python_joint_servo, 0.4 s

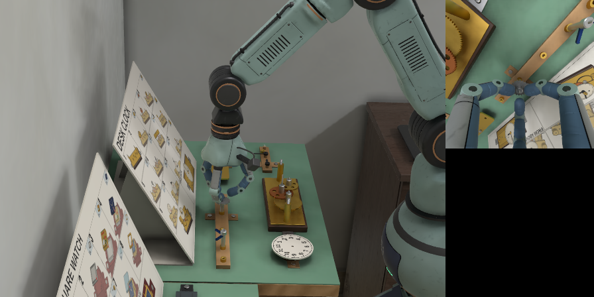R joints -2 14 112 0 43 -8, 419 20 856, 0 1 -100, 98 18 0, 18, tips 0 -17 133, 15 8 132, -15 8 132. Torso joints 166. Base. Camera 469 1387 1687, -3 -89 -46, -100 1 4
arm.servo_j([-0.043, 0.247, 1.951, -0.002, 0.751, -0.135])
arm.gripper.move(0.018)
arm.move_thumb(0.000, -0.017, 0.133)
arm.move_index(0.015, 0.008, 0.132)
arm.move_middle(-0.015, 0.008, 0.132)
torso.move(0.166)
base.move(0.000, 0.000, 0.000)

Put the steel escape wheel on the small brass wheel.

arm.servo_j([-0.044, 0.260, 1.958, -0.003, 0.730, -0.134])
arm.move_index(0.015, 0.008, 0.133)
arm.move_middle(-0.014, 0.009, 0.133)
